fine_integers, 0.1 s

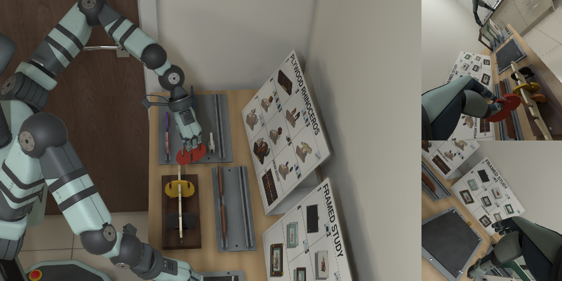R 455 -308 258, 0 0 -100, 100 0 0, 81, tips 13 -10 103, 18 89 104, 3 90 105, -11 90 102. L 498 132 208, 4 -3 -100, -41 91 -4, 0, tips 13 -30 104, 14 -45 106, 5 -37 57, -8 -35 51. Base. Camera 473 -968 1522, 5 65 -76, 100 -7 1
45461,-30782,25792,-22204,-22203,26,8060,1252,-1034,10329,1776,8897,10428,330,8961,10529,-1055,8988,10218,49796,13201,20775,-6531,30381,-540,0,1259,-3020,10444,1371,-4494,10556,519,-3672,5750,-829,-3512,5143,0,0,0

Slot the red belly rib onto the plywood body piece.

45452,-30781,25804,-22206,-22207,5,8060,1251,-1032,10330,1776,8896,10428,329,8961,10529,-1056,8987,10219,48125,9644,21509,-4138,30858,-714,1,1372,-3590,10248,1461,-3938,10373,502,-3666,5787,-827,-3514,5134,-10,-2,0
